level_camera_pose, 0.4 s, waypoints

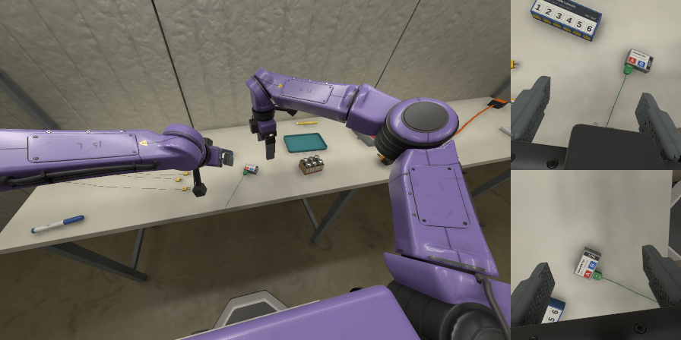R 37 400 471, 9 100 2, 27 -1 -96, 94. L -128 381 382, 8 78 63, 99 0 -13, 94. Camera 547, 0 75 67, 100 0 0
R509600368509600502527499404094 L468595346508578563599500487094

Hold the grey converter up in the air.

R499613371507599510580500440094 L479604347522558579596500474094
